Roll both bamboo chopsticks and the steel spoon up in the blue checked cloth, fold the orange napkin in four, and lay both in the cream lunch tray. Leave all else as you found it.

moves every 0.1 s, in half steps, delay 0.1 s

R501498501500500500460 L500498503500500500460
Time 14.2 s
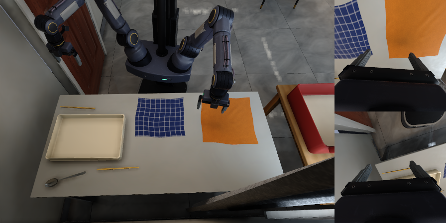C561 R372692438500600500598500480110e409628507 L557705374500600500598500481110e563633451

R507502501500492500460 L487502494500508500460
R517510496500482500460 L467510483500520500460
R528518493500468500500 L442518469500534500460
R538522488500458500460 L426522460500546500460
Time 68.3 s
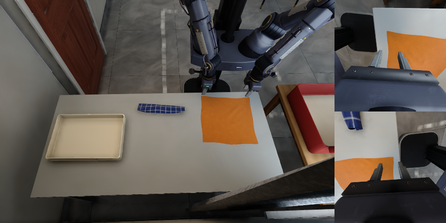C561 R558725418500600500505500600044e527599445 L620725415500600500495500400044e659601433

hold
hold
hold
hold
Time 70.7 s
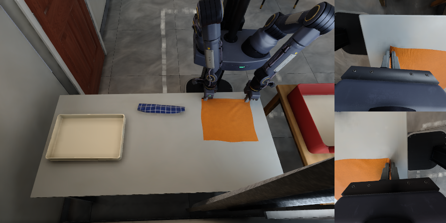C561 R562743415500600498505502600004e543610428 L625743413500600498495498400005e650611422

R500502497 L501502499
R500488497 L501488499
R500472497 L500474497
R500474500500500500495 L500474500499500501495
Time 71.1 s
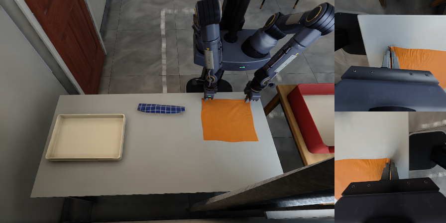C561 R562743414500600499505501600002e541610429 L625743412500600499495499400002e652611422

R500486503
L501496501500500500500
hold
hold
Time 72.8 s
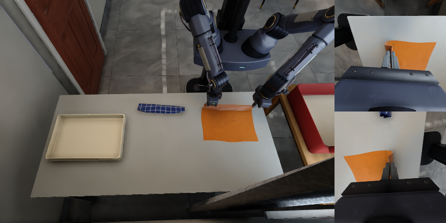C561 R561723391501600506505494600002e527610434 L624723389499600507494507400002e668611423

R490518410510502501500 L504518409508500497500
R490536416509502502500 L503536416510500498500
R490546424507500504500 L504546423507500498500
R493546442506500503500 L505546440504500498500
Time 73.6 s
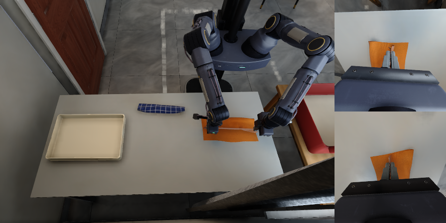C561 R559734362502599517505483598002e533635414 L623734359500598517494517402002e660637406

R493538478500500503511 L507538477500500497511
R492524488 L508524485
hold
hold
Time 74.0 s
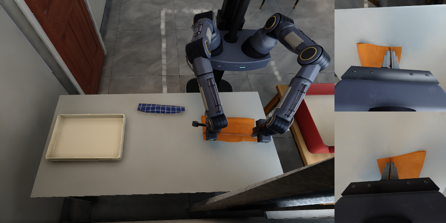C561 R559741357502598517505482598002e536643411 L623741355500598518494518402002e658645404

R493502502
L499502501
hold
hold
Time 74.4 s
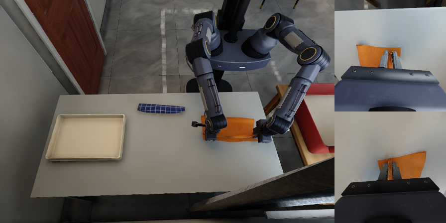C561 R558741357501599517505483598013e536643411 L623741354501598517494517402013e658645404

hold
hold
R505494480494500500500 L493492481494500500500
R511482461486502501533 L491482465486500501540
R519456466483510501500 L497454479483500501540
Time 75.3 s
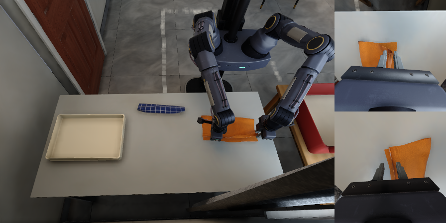C561 R565731351501600505520495598041e540635413 L624730355500600505494505400025e661632409

R583496513499556501500 L536474610497500500500e548426554
R581494514497556500500 L534474611
R579496514497554500500 L534474609500500500500
R577496513500554500500 L534474609
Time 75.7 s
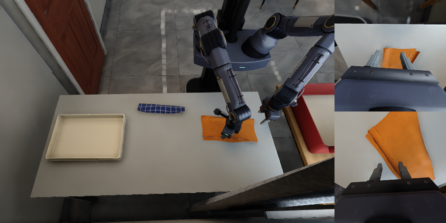C561 R582730353502600503556497583046e551632413 L631724376500600503495503400059e671615420

R580496513500556500500 L534474611500500500500
R583494513499556501500 L534474611499500499500
R581496514499556501500 L534474611497500500500
R579496514499556501500 L533476607
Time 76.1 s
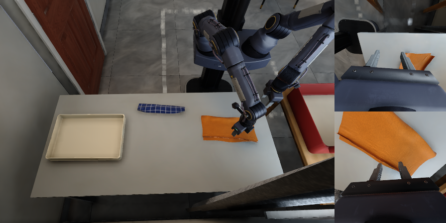C561 R598730355502600502583498555046e563632413 L639719398500600501495501400059e677602435

R579496514499556501500 L532476605500500500500
R580494513499554501500 L526480585
R576496512499552501500 L518484564
R561498510499544501500 L509492535500500500500
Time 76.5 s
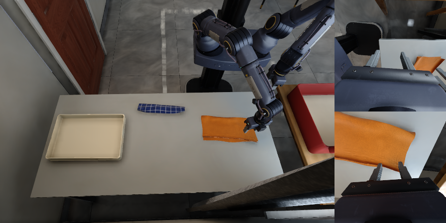C561 R615729357500600500598499519046e577633415 L646715419500600500495500400059e681594451

R543498509500532500500
R523498504500516500500
R506498503500506500500
hold
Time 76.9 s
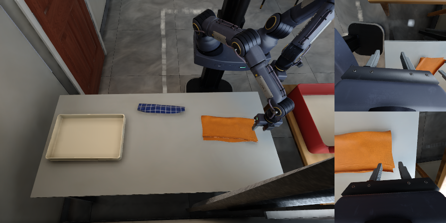C561 R625729359500600500600500495046e585636417 L647714423500600500495500400059e682592455

hold
hold
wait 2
R496496502 L496498502
hold
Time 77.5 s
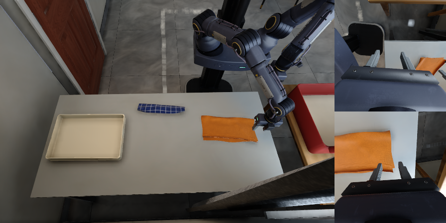C561 R625729359500600500600500494046e585636417 L647714423500600500495500400059e682592455

hold
hold
R496522502499500501500
R496546502499502504500
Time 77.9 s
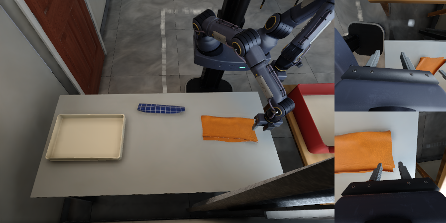C561 R625729358500600500600500494046e585636417 L647714423500600500495500400059e682592455

R494558500500502506500
R497552497500502506500
R497544500
R499536501
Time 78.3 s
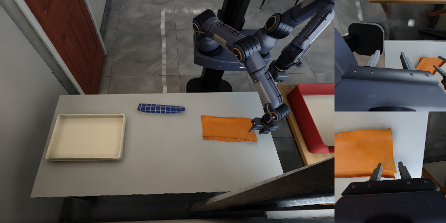C561 R624740358495600501600505493046e588643415 L647714423500600500495500400059e682592455

R499520501
R497506503500500500489
R494504503
R490504505500500500478
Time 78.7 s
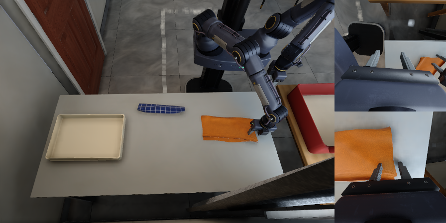C561 R624743358496600500600504493045e588647415 L647714423500600500495500400059e682592455

R483504504e487500494
R485502502500500500490
R486502504501500501490
R490504505500500500493
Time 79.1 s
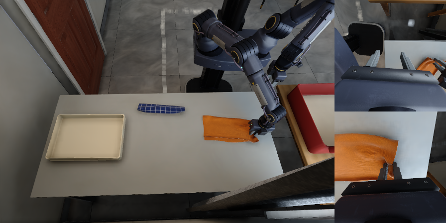C561 R623743358496600500600504493015e586646414 L647714423500600500495500400059e682593455

R488504505500500500493
R489504503
hold
R493502505501500501495
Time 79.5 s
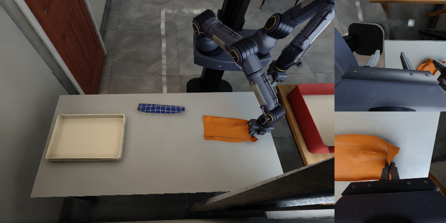C561 R621743358496600500600504493005e585645414 L647714423500600500495500400059e682593455

R493486505
R493472505
R494474503
hold
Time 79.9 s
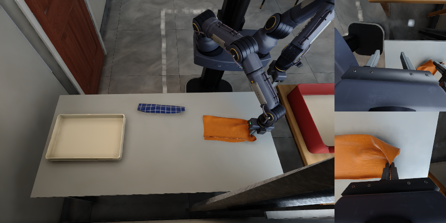C561 R620740359496600501600505493002e585643414 L647714423500600500495500400059e682593455

R499496501
hold
hold
R483482504498500496500
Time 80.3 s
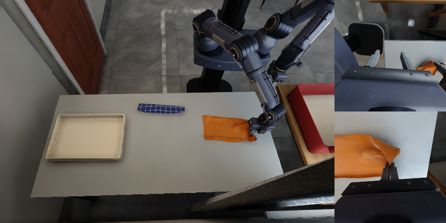C561 R620739358496600501600505493002e584642415 L647714423500600500495500400059e682593455

R466464505498500490500
R446448503498500485500
R437446505499500483500
R428446505500500482500
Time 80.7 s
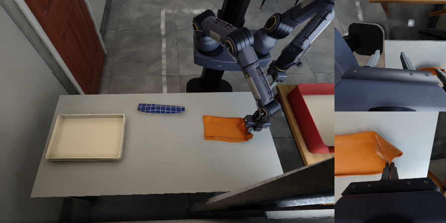C561 R612732359503600499600497493002e577633415 L647714423500600500495500400059e682593455

R424450507500500482500
R418460507500500479500
R413472507499500477500
R413494507499500477500
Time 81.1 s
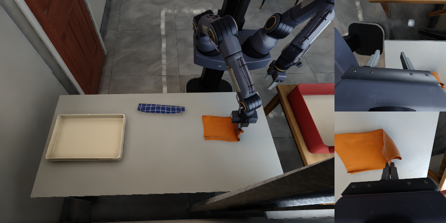C561 R596723360517598499598483493002e557622418 L647714423500600500495500400059e682593455

R417510506499500477500
R420528506500500476500
R425536505499500477500
R439538505499500483500
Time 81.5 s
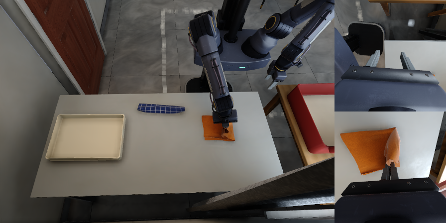C561 R579726361533594498594466494002e537622420 L647714423500600500495500400059e682593455

R454534507499500489500
R463534505500500492500
R466538505
R472536501500500497500
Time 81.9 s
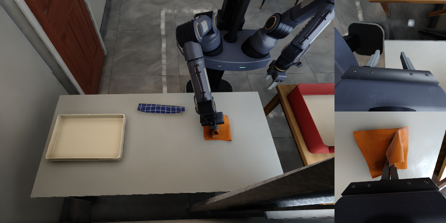C561 R569734362541591497591459494002e525629420 L647714423500600500495500400059e682593455

R476532503499500499511
R486518501
hold
hold
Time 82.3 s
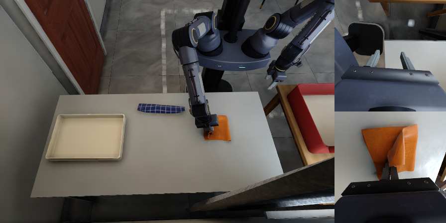C561 R565739362542591497591458494003e521634420 L647714423500600500495500400059e682593455

hold
hold
hold
R500498503
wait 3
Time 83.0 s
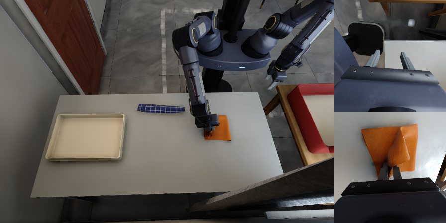C561 R565739362542591497591458494013e521634420 L647714423500600500495500400059e682593455

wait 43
R501498501
hold
hold
hold
hold
R479498503500500508500
R458496505501500520500
R455478505503500532500
R472458504502500540527
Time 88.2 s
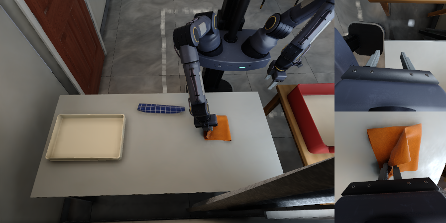C561 R561739363536593497593464494013e523632420 L647714423500600500495500400059e682593455

R516450503502500537500
R558458507501500528500
R588472507501500523500
R601480507501500517500
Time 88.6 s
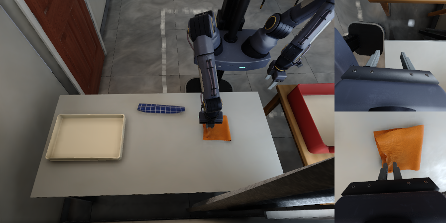C561 R563731363513599499599487493021e538621420 L647714423500600500495500400059e682593455

R601488507501500511500
R595488508500500508500e569504495
R574492507500500508500
R554492506500500506500
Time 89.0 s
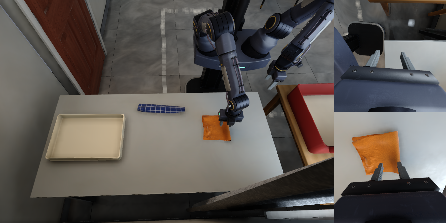C561 R584728364503600500600497493040e556620420 L647714423500600500495500400059e682592455

R529496504
hold
hold
R499500501
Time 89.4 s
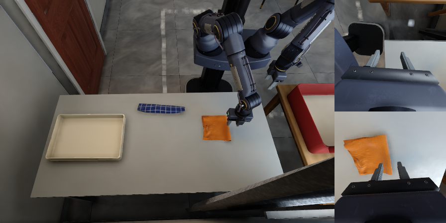C561 R591727365500600500600500493040e562620419 L647714423500600500495500400059e682592455

R499504501499500501500
R493524505499498504500
R489548509500494508500
R486560509502494510500
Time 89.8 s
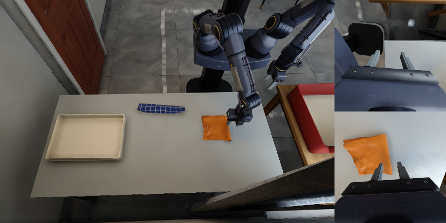C561 R591728364499600500600501493040e563621419 L647714423500600500495500400059e682592455

R488556508500496508500
R490548505499498504500
R496540504
R499522501
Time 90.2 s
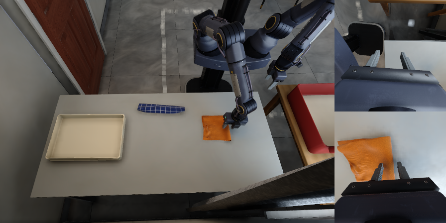C561 R589740366493600501600507497040e566627416 L647714423500600500495500400059e682592455

R499508501500500500490
R496506502
R492506500499500501482
R489504501
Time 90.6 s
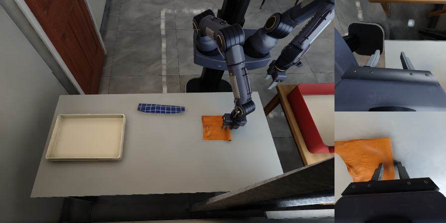C561 R588743366494600500600506497040e566629415 L647714423500600500495500400059e682592455

R485504502500500503476
R486504504
R489506503501500501493
R489506503500500500493
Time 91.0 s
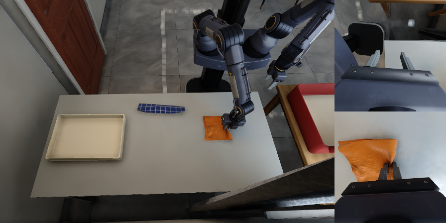C561 R587743366493600500600507497013e566629415 L647714423500600500495500400059e682592455

R489506503500500500495
R490506505500500500495
R492504503500500500495
R492488503
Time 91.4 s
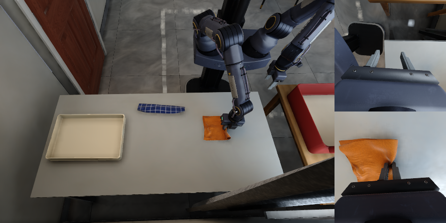C561 R586743366493600500600507497010e565628415 L647714423500600500495500400059e682592455

R492474503
R496476502
hold
hold
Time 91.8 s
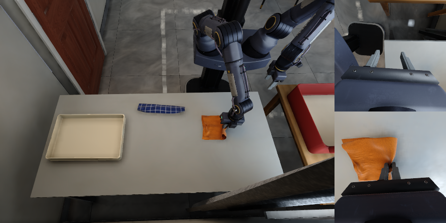C561 R585740366493600500600507497010e564626416 L647714423500600500495500400059e682592455

hold
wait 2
R493478502500500497500 L498518517500490500500
R485456502501500496500 L497536533500480500500
R479432503501500493500 L496542540500478500500
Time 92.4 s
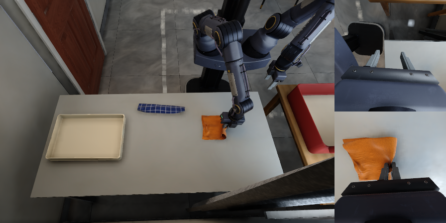C561 R584738366494600500600506497010e563625417 L647715424500600500498500400059e682593454

R476418503500500492500 L498534536500480500500
R477408501498500493500 L498520523500488500500
R479404503501500496500
R482400502
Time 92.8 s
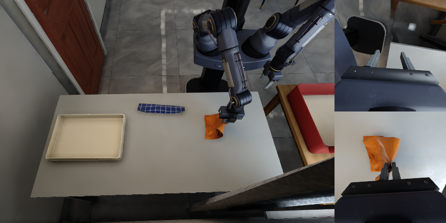C561 R580722366499600499600501497010e555615423 L646722430499600500511500401059e678594449

R480402501501498499500
R473412494500492500500
R461426489500486500500
R457452485500482500500
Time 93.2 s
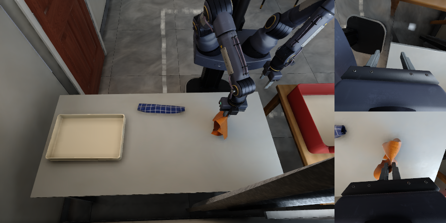C561 R575703366500600500600500499010e550607430 L646722430500600500511500401059e677594448

R461478486500482500500
R475494491
hold
hold
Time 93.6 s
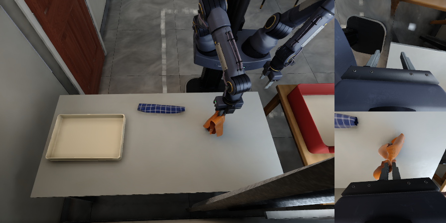C561 R568696363500600500599500511010e545606431 L646722430500600500511500401059e677594448

hold
hold
hold
hold
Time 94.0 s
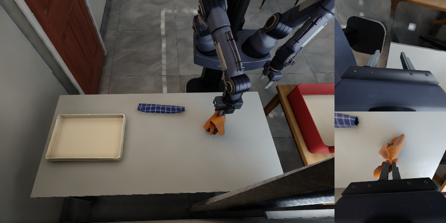C561 R568696363500600500599500510010e545606431 L646722430500600500511500401059e677594448

hold
hold
hold
hold
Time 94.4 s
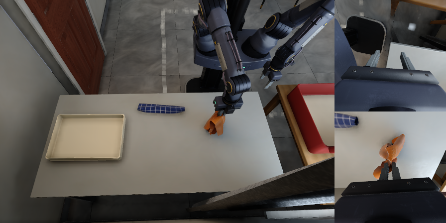C561 R568696363500600500599500510010e545606431 L646722430500600500511500401059e677594448

hold
hold
hold
hold
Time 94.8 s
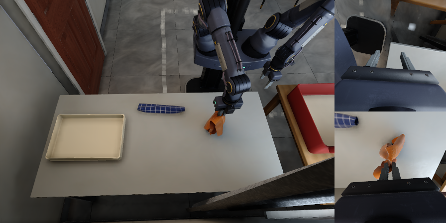C561 R568696363500600500599500510010e545606431 L646722430500600500511500401059e677594448

hold
B501497500
B502491499
B505482498
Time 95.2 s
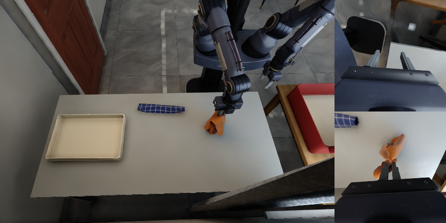C561 R568696363500600500599500510010e545606431 L646722430499600500511500401059e677594448

B507474497
B509466496
B511459496
B513453495
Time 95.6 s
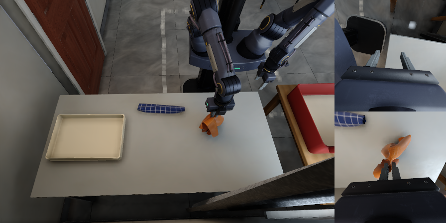C561 R557696361500600500600500510010e534606430 L636722428499600500510500401059e667594445

B514447494
B515443493
B517436493
B518433493
